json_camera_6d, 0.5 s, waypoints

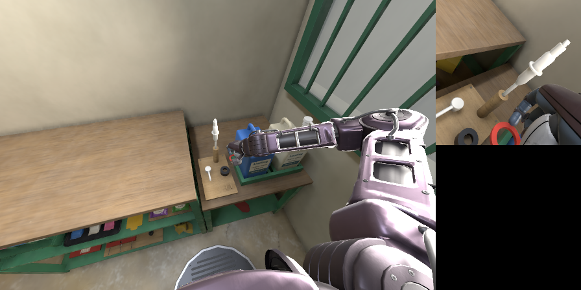R 65 57 615, -1 66 75, -48 -66 58, 19, tips 14 17 91, 14 60 92, 5 38 54, -8 35 49, -18 34 44. Base. Head -14 49. Camera 734, 0 -66 -75
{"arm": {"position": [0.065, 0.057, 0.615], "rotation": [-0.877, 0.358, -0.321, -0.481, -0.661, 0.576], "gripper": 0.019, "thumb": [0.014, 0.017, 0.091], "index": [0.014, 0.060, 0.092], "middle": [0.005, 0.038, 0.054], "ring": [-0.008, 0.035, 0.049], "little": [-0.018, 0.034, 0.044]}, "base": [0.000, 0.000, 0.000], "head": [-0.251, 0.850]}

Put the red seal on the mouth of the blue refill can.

{"arm": {"position": [0.154, -0.010, 0.615], "rotation": [-0.988, 0.110, -0.105, -0.152, -0.744, 0.651], "gripper": 0.004, "thumb": [0.013, 0.020, 0.090], "index": [0.015, 0.055, 0.090], "middle": [0.005, 0.038, 0.054], "ring": [-0.008, 0.034, 0.049], "little": [-0.017, 0.033, 0.044]}, "base": [0.000, 0.000, 0.001], "head": [-0.251, 0.849]}
